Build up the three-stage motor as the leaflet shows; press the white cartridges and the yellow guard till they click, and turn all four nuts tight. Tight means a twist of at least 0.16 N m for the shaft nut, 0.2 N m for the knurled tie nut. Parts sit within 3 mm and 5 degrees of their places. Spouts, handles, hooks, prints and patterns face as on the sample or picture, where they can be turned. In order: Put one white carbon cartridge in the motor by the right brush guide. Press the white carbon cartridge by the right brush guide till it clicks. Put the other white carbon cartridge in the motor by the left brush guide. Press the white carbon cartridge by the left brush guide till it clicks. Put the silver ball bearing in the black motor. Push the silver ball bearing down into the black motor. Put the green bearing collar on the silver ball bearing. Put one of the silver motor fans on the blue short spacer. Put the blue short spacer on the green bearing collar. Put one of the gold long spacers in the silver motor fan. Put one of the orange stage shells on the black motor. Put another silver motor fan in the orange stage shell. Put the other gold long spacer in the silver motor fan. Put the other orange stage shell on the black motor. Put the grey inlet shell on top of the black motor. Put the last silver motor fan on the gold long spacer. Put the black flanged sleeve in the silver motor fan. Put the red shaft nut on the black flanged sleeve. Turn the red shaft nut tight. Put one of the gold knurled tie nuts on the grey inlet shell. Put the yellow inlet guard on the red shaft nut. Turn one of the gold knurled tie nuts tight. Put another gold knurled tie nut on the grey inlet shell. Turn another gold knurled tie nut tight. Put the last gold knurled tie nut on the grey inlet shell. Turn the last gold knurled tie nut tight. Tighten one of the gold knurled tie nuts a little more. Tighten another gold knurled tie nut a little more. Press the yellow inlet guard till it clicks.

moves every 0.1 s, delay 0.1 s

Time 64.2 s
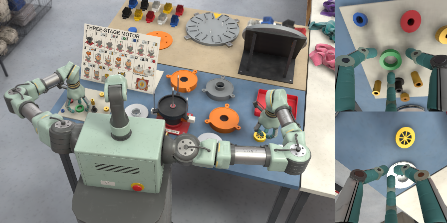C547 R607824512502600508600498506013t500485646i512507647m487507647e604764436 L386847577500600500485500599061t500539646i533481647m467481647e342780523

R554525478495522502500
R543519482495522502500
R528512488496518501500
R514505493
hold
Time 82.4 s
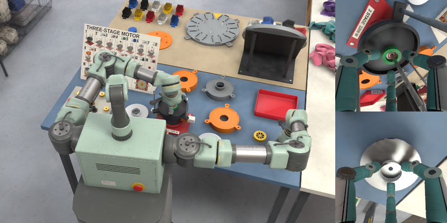C547 R628847504500600500596500471044t500469646i526514645m474515646e605764441 L503816552504591540419479555049t500533646i528484647m471484647e433752546

L499503501507499499500
L499504503507500499500
L499504504
L500502506
L499501507
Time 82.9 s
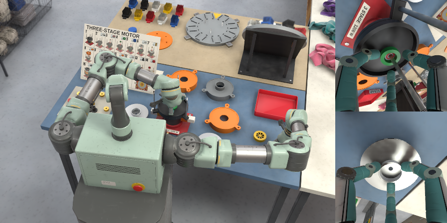C547 R628847504500600500596500471044t500469646i526514645m474515646e605764441 L503817554505589546419476554049t500533646i528484647m471484647e434752546

L500499508
L500499507
L500498505
L499497503i498501499
L499496502
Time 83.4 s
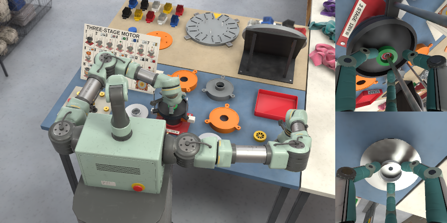C547 R628847504500600500596500471044t500469646i526514646m474515646e605764441 L503817556505589546419477554052t500533646i532482647m471484647e433753546

L499496501i496502499
L499495501i494503499
hold
L499495500i492504499
Li491504498
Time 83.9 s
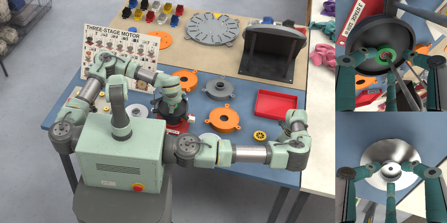C547 R628847504500600500596500471044t500469646i526514645m474515646e605764441 L503817556505589546419477554053t500533646i533481647m471484647e433752546

Li490505498
L499496500
L498496497499500500500i489506497
L498496493497500500500i489506497
L498497489495500500500i489506497
L498498487495500500500
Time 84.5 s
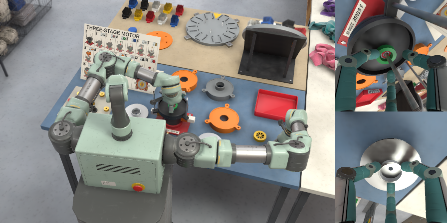C547 R628847504500600500596500471044t500469646i526514645m474515646e605764441 L503816555505589544419477554048t500533646i526485646m471484647e433752546

L498498489496500500500i501499500
Li506497502
Li507496502
hold
hold
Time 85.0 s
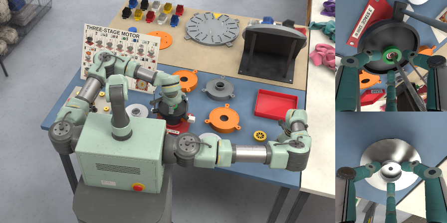C547 R628847504500600500596500471044t500469646i526514645m474515646e605764441 L503815552505591541419480555048t500533646i526485646m471484647e433752546

L498502501504500500500
L498504502507500499500
L499505504507500499500
L500504505
L500502507
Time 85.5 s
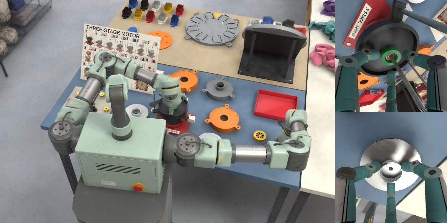C547 R628847504500600500596500471044t500469646i526514645m474515646e605764441 L503817553505589545419477554050t500533646i528484646m471484647e433752546

L500501508
L500500508
L500499507
L499498505
L499497504
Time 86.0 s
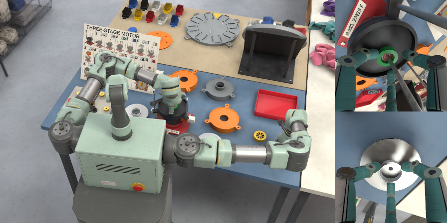C547 R628847504500600500596500471044t500469646i526514646m474515646e605764441 L503818556505589546419477554051t500533646i531482647m471484647e433753546

L499496503i496502500
L499496502
L499496501i494503499
L499496501i492504499
L499496501i491505498
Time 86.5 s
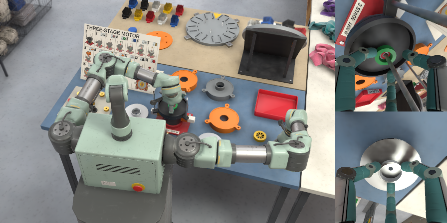C547 R628847504500600500596500471044t500469646i526514646m474515646e605764441 L503817557505589546419477554054t500533646i533481648m471484647e433753546

L499495501i490505498
Li489506498
L499496500i488506497
Rm515493495 L498497497499500500500i488507497
L498497493497500500500i488507497
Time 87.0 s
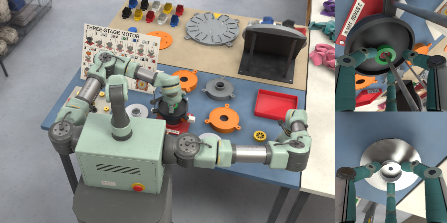C547 R628847504500600500596500471044t500469646i526514646m474515646e605764441 L503816557505589546419477554053t500533646i532481648m471484647e433752546

L497497488495500501500
L497497486495500501500
L497498488496500501500i500500499
Li506497501
Li507496502
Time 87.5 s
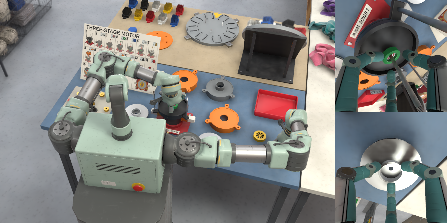C547 R628847504500600500596500471044t500469646i526514646m474515646e605764441 L503816553504591541419479555044t500533646i521488645m471484647e433752546

hold
Li503498501
Rm514491495
L499498499500499499500t500493500i493504500m508504500
Lt500497499i495503498m506503498
L499498499500498499500t500484494i478512490m522512490
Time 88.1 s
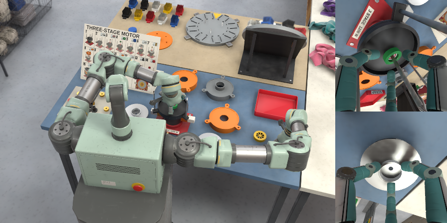C547 R628847504500600500596500471044t500469646i526514646m474515646e605764441 L503816552504591540419479555043t500530646i526485647m474485647e433752546

Lt500496500i496502500m504502500
L499499500t500499502m500500502
Lt500503504i505497505m495497505
L499500500500501500500t500500501i500500501m500500501
L500503501t500483493i480512489m520512489
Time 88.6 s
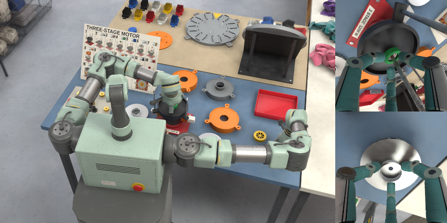C547 R628847504500600500596500471044t500469646i526514646m474515646e605764441 L503816552504591540418480554030t500525647i519489646m481489646e433752546

L500505503t500498500i500500501m500500501
L500506504500501500500i504498502m496498502
L500506503m489494505
L499505501i507496502
L499505500i506496502
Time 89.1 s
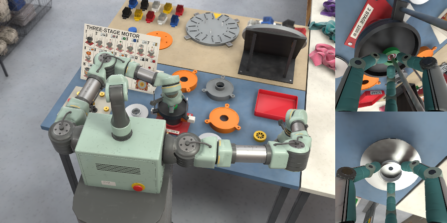C547 R628847504500600500596500471044t500469646i526514646m474515646e605764441 L503817554504591540419480555023t500521646i515492645m483490646e433753546

L498505499i507496503
L498505499i508495504
L498506498i509494505
L498506498i510493505
L498507498i512492506
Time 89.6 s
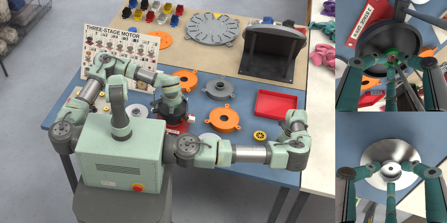C547 R628847504500600500596500471044t500469646i526514646m474515646e605764441 L503818553505591540419480555024t500522647i514493643m481489647e433754547

L498508498i514491507
L498509498i515490507
Li517489508
L498508500i519487509m501499500
L498508500i521486509
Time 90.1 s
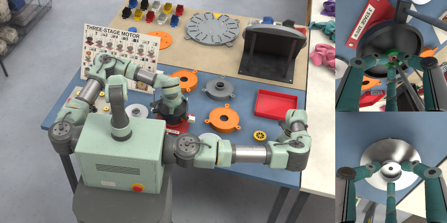C547 R628847503500600500596500471044t500469646i526514646m474515646e605764441 L503819553505591541419480555023t500523647i512494642m480490647e433755547

L498509500t500499500i523485509
L498510501i524484509m502499500
Li526483509
L498506500i527482510m502498500
L498500500t500499499i529481510
L498493500i531480510m502498500
L498488499i531479509m500501500
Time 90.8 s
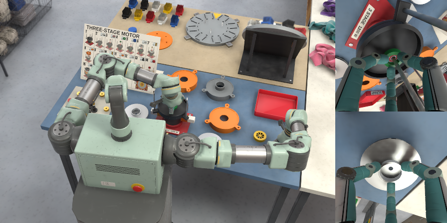C547 R628847503500600500596500471044t500469646i526514646m474515646e605764441 L503818553505591541419480555023t500522647i513493644m481488647e433754547

L498489498
L499490499i500500499m499501500
Li491506497
Li483511495
Lt500501501i486509496
